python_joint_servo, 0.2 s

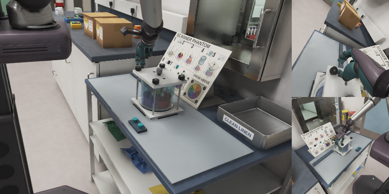R joints 42 70 54 109 -33 18 -60, 469 132 964, 0 5 -100, 24 97 5, 26, tips 7 32 122, 24 73 125, 6 73 126, -10 40 66, -21 39 59. Torso joints 854. Base. Camera 48 -814 1317, 39 81 -44, 91 -41 6
arm.servo_j([0.732, 1.227, 0.942, 1.901, -0.579, 0.307, -1.047])
arm.gripper.move(0.026)
arm.move_thumb(0.007, 0.032, 0.122)
arm.move_index(0.024, 0.073, 0.125)
arm.move_middle(0.006, 0.073, 0.126)
arm.move_ring(-0.010, 0.040, 0.066)
arm.move_little(-0.021, 0.039, 0.059)
torso.move(0.854)
base.move(0.000, 0.000, 0.000)

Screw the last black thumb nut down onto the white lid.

arm.servo_j([0.768, 1.222, 0.935, 1.944, -0.590, 0.293, -1.060])
arm.gripper.move(0.041)
arm.move_thumb(0.008, 0.017, 0.124)
arm.move_little(-0.021, 0.039, 0.058)
